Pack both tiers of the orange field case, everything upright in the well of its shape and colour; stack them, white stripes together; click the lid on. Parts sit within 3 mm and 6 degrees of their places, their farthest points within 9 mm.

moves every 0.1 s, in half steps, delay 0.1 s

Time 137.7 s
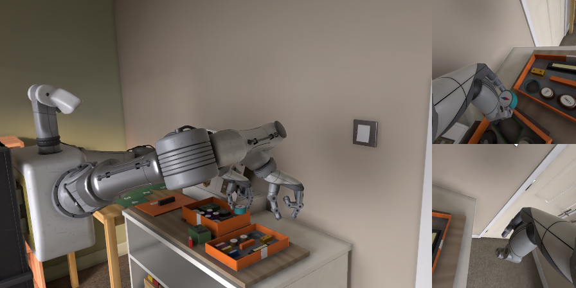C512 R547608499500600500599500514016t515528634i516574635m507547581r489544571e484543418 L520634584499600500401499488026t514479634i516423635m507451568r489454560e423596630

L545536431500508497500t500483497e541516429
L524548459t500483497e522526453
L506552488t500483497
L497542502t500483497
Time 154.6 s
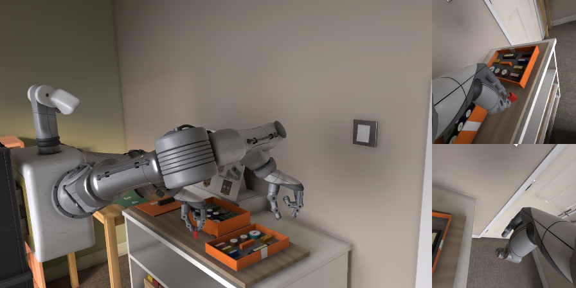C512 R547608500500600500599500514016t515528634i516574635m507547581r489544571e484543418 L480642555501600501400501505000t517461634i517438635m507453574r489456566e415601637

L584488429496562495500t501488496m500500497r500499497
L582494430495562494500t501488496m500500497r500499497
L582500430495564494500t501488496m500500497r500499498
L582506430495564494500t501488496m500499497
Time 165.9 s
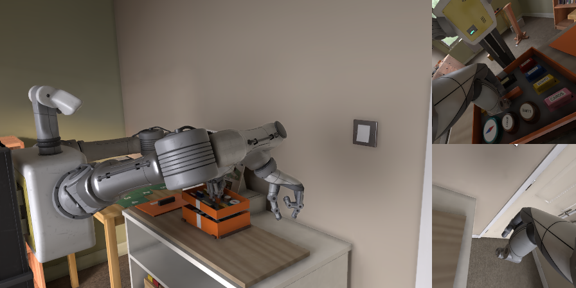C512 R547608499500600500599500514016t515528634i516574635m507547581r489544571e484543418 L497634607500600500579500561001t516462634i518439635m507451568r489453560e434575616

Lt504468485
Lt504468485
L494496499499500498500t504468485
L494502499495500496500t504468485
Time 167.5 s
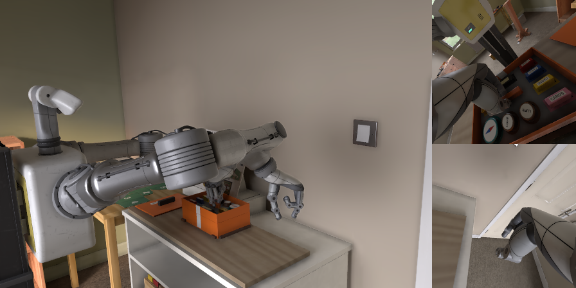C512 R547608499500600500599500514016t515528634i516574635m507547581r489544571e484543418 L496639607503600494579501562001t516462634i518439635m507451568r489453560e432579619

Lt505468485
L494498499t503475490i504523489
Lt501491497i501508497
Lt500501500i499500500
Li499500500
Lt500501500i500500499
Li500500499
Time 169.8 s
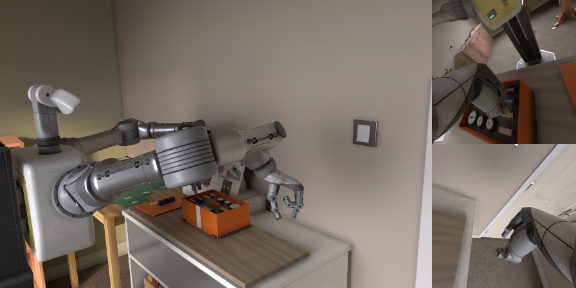C512 R547608500500600500599500514016t515528634i516574635m507547581r489544571e484543418 L475630627504600499532500595012t515470634i516430635m507453580r489457571e402571651

L423514574500442503500e389496552
L424516572498442501500
L425518570498444501500
L425522570498444501500
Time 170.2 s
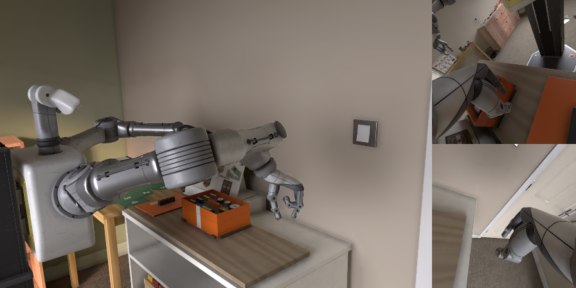C512 R547608500500600500599500514016t515528634i516574635m507547581r489544571e484543418 L459633643503600500488500599012t515470634i516430635m507453580r489457571e376570664

L425524570498444501500e396490516
L426526568498444501500
L431530565498448501500
L446536548498462501500
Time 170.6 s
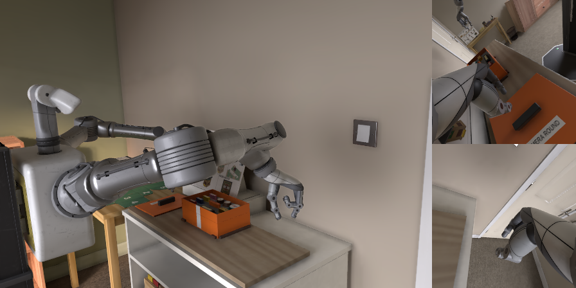C512 R547608500500600500599500514016t515528634i516574635m507547581r489544571e484543418 L443639658501600500448500586012t515470634i516430635m507453580r489457571e352568668

L467538530500476500500
L487532512501488502500
L495522504
L499510498
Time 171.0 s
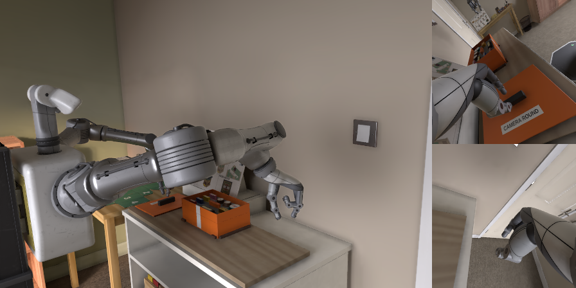C512 R547608500500600500599500514016t515528634i516574635m507547581r489544571e484543418 L437647664500600500435500576012t515470634i516430635m507453580r489457571e343570668

hold
hold
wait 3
L500500500
L502500499
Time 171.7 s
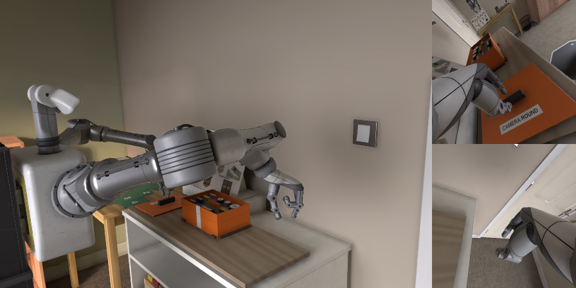C512 R547608500500600500599500514016t515528634i516574635m507547581r489544571e484543418 L437648664500600500435500576012t515470634i516430635m507453580r489457571e343570668

hold
L500498500
hold
hold
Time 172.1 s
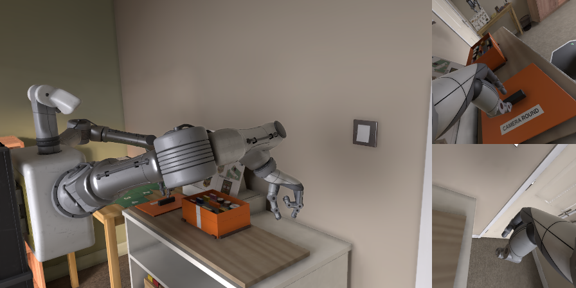C512 R547608500500600500599500514016t515528634i516574635m507547581r489544571e484543418 L438648664500600500435500576012t515470634i516430635m507453580r489457571e343571668

L500512497
L502524496
L500528497e514514502
L499526498e514510502
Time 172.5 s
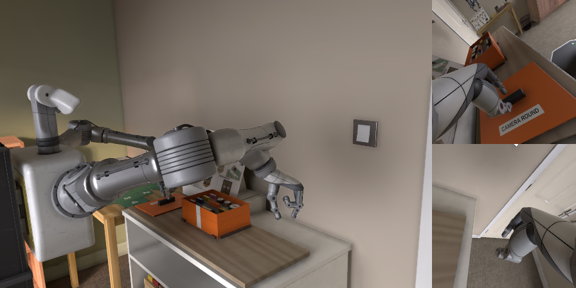C512 R547608500500600500599500514016t515528634i516574635m507547581r489544571e484543418 L438650664500600500435500576012t515470634i516430635m507453580r489457571e344572668

L497518500
L497508500
L497502500
hold
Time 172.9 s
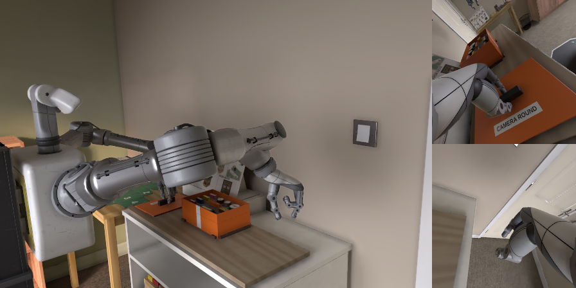C512 R547608500500600500599500514016t515528634i516574635m507547581r489544571e484543418 L438655664500600500435500576012t515470634i516430635m507453580r489457571e345573668

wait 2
Lt500497500i500502500
L499500498t500496500i500504500
hold
Lt501496500i501504500
Li501504500
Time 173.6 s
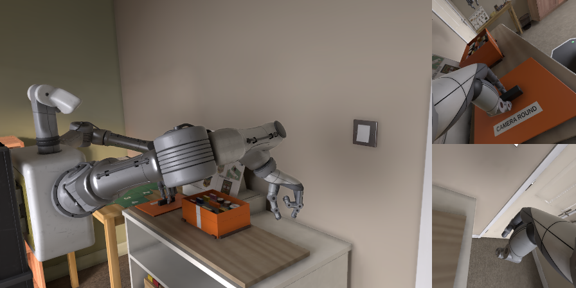C512 R547608500500600500599500514016t515528634i516574635m507547581r489544571e484543418 L439655664500600500435500576008t516467634i517433635m507453580r489457571e345574668

Lt500501500i500502500
Lt501489497i502511496m500500498r500500499
Lt503477491i504522490m500500496r500500497
Lt504467486i506530485
Lt504468486m500500497r500500497
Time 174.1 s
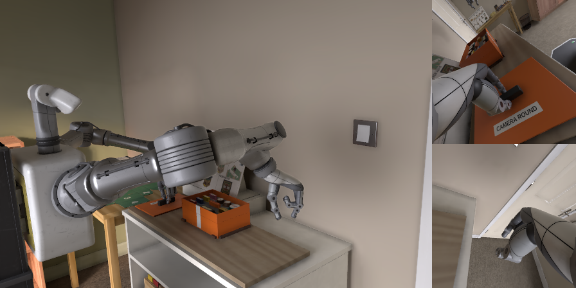C512 R547608500500600500599500514016t515528634i516574635m507547581r489544571e484543418 L439655664500600500435500576003t516464634i518436635m507452578r489457570e345574668

Lt504469487m500500497r500500497
Lt504469486m500500497r500500497
Lt504469486m500500497r500500497
Lt504469486m500500497r500499497
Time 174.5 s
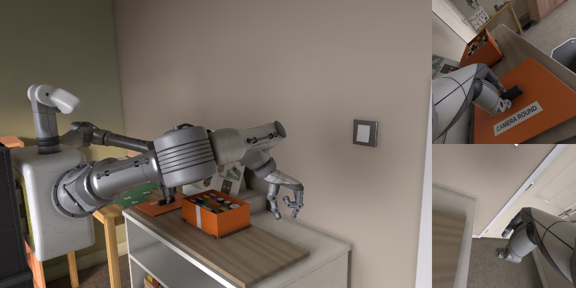C512 R547608500500600500599500514016t515528634i516574635m507547581r489544571e484543418 L438655664500600500435500576003t516464634i517437634m507452574r489457566e345574668

L499496498t504469486m500500497r500499497
Lt504469487m500500497r500499497
L497492500t504469487m500500497
L497486500t504469486m500500497r500499498
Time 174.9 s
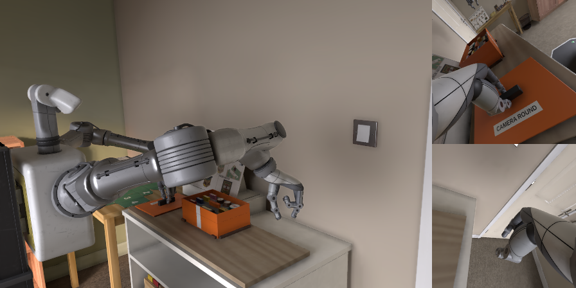C512 R547608500500600500599500514016t515528634i516574635m507547581r489544571e484543418 L439655664500600500435500576003t516464634i517437635m507452571r489455562e345574668

L499474498t504469486m500499498
L499458498t504469486r500498499
L499440498t504469486
L497426500t504469486
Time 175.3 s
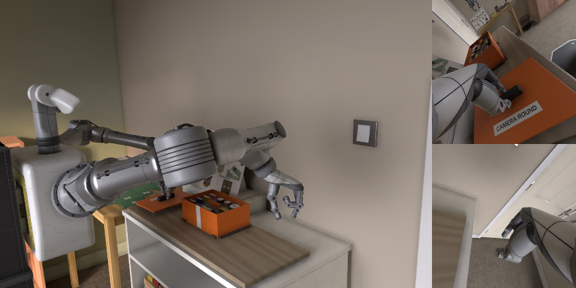C512 R547608500500600500599500514016t515528634i516574635m507547581r489544571e484543418 L438650664500600500435500576003t516463634i517437635m507451568r489454561e344572668

L508424491499494498500t504469486e499464496
L526428475499480498500t504469486
L543442457500468500500t504469486
L554460446501456502500t504469486
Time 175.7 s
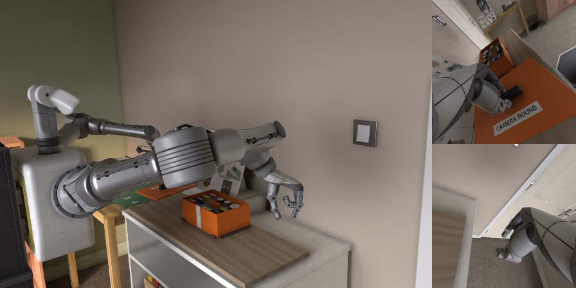C512 R547608500500600500599500514016t515528634i516574635m507547581r489544571e484543418 L442633660501600500428500569003t516463634i517437635m507451568r489453560e342564667

L561474438500450500500t504469486
L566478435499448498500t504469486
L565480433500448497500t504469486e548470494
L566482432500448497500t504469486
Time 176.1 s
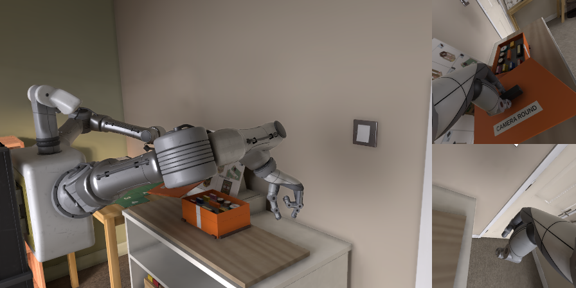C512 R547608500500600500599500514016t515528634i516574635m507547581r489544571e484543418 L456628648499600500408499539003t516463634i517436635m507451568r489453560e347558666

L565484430500448497500t504469486
L565486433500448497500t504469486
L566486435500448497500t504469486
L568490434500448497500t504469486
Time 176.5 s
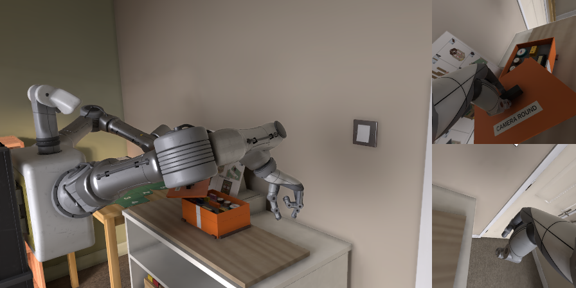C512 R547608500500600500599500514016t515528634i516574635m507547581r489544571e484543418 L470625633499600500400499501003t516463634i517437635m507451568r489453560e361556665

L568492434502446499500t504469486
L568494434502446499500t504469486e623510460
L564496436502450499500t504469486e616502452
L556500445502456499500t504469486e604502449
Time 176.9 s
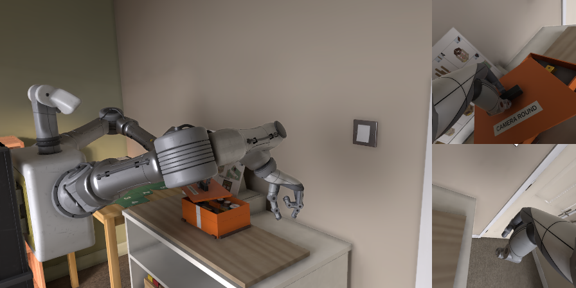C512 R547608500500600500599500514016t515528634i516574635m507547581r489544571e484543418 L485624619500600500407500462003t516463634i517437635m507451568r489453560e384558659

L543506455502464499500t504469486
L530512467502472499500t503469486
L518516481502482499500t503469486
L505514494t503469486
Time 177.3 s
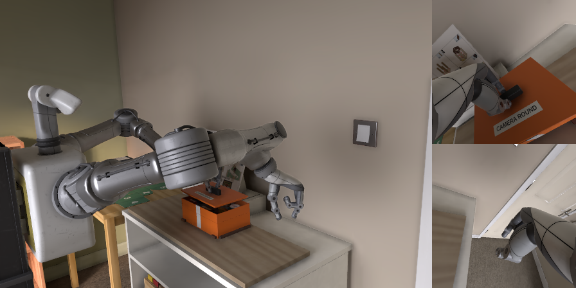C512 R547608499500600500599500514016t515528634i516574635m507547581r489544571e484543418 L495626610500600500420500440003t516463634i517437635m507451568r489453560e402559650

L499510498t503469486
L497506500t503469486
Lt503469486
Lt503469486
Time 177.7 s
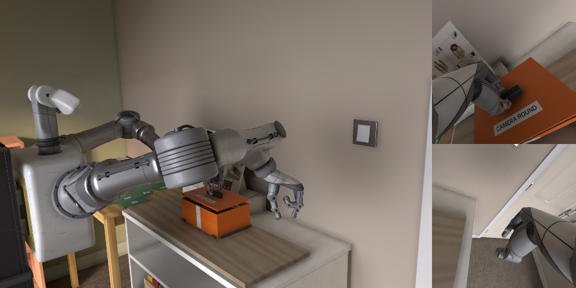C512 R547608500500600500599500514016t515528634i516574635m507547581r489544571e484543418 L495628609500600501421500439003t516463634i517437635m507451568r489453560e404562648

Lt503469486
Lt503469486
Lt503469486
Lt503469486
L496496501t503469486
L494496502t503469486
Lt503469486
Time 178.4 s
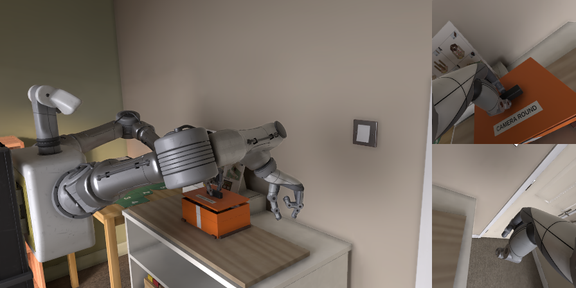C512 R547608499500600500599500514016t515528634i516574635m507547581r489544571e484543418 L495628609500600501421501439003t516463634i517437635m507451568r489453560e404562648

Lt503469486
Lt503469486
Lt503469486
Lt503469486
L497502500t503469486
L496506501499502498500t503469486
L496506501t503469486
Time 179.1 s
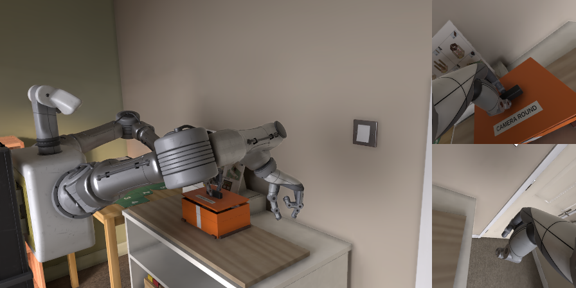C512 R547608499500600500599500514016t515528634i516574635m507547581r489544571e484543418 L495629609500600501420501439003t516463634i517437635m507451568r489453560e404562648

L496506501t503469486
L497506500t503469486
L497506500t503469486
L497504500t503469486
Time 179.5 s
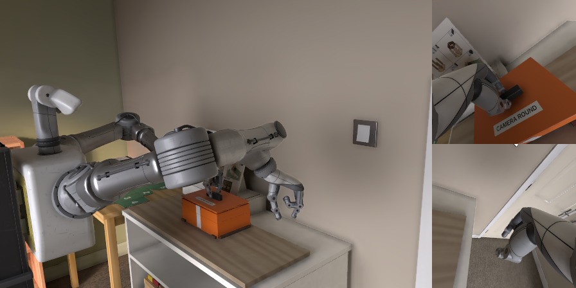C512 R547608500500600500599500514016t515528634i516574635m507547581r489544571e484543418 L495631610501600500420501440003t516463634i517437635m507451568r489453560e404564649

L497504500t503469486
Lt503469486
L497500500t503469486
Lt503469486
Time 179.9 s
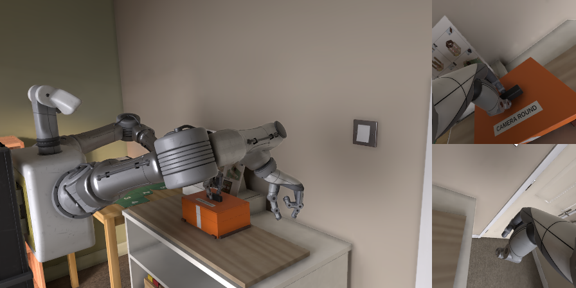C512 R547608500500600500599500514016t515528634i516574635m507547581r489544571e484543418 L495632609501600500420501440003t516463633i517436635m507451568r489453560e404565649

Lt503469486
Lt503469486
Lt503469486
Lt503469486
L497504500t503469486
L497510500t503469486
L497516500t503469486
L498520501t503469486
L498524501t503470486
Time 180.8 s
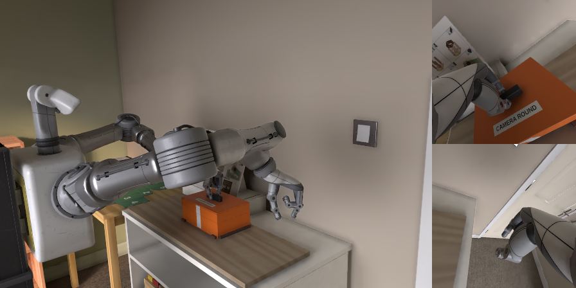C512 R547608499500600500599500514016t515528634i516574635m507547581r489544571e484543418 L495632609501600501420501440003t516463633i517436635m507451568r489453560e404565649

Lt503470487
L496526501t503470487
L496524501t504469487i506529486
L496516501t503470487e506500495
L497506500t503469487
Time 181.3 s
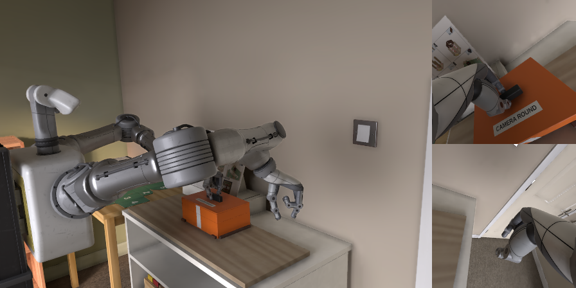C512 R547608499500600500599500514016t515528634i516574635m507547581r489544571e484543418 L495633609502600500420501440003t516463633i517437634m507451568r489453560e404566649

L497500500t504469487
L496494501t504469487
Lt504469487
L497492500t504469487
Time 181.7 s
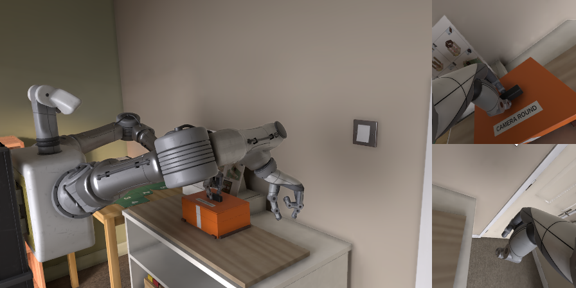C512 R547608500500600500599500514016t515528634i516574635m507547581r489544571e484543418 L495632610500600500420500440004t516464633i517437635m507451568r489453560e404564649

Lt504469487
Lt504469487
Lt504469487
Lt504469487
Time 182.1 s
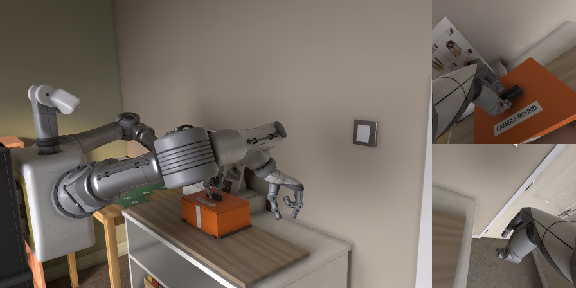C512 R547608499500600500599500514016t515528634i516574635m507547581r489544571e484543418 L495632609501600500420501440004t516464634i517437635m507451568r489453560e404564649

Lt504469487
L496500501t504469487
L496502501t504469487
L497504500t504469486
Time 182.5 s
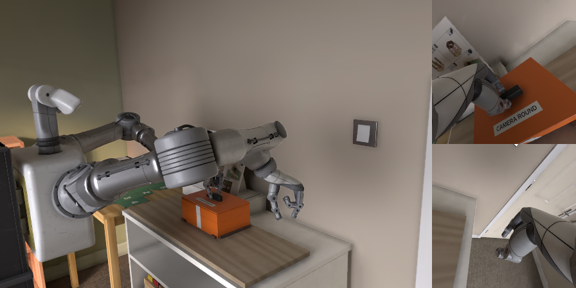C512 R547608499500600500599500514016t515528634i516574635m507547581r489544571e484543418 L495632610501600500420501440004t516464634i517437635m507451568r489453560e404564649

L497504500t502476491i504523490
Lt500492498i501508498
Lt500501500i499500500
Li498500500
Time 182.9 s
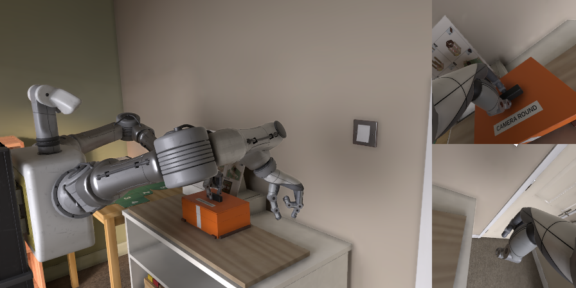C512 R547608499500600500599500514016t515528634i516574635m507547581r489544571e484543418 L495632610501600500420501440004t516464634i519436635m507451568r489453560e404564649

Lt500501500i499500500
Li500499500
Lt500503500i500497500
Li500496499
Lt499504499
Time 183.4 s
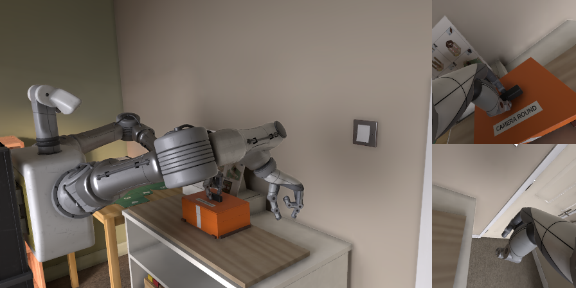C512 R547608499500600500599500514016t515528634i516574635m507547581r489544571e484543418 L495632609501600500420501440007t516466634i517434635m507451568r489453560e404564649

Li499497500
L497500500t499507500i499497500m500501502r500501502
L497488500t498511501i499491501m500501506r500502506
L496472501t498511501i499486501m499501508r500503507
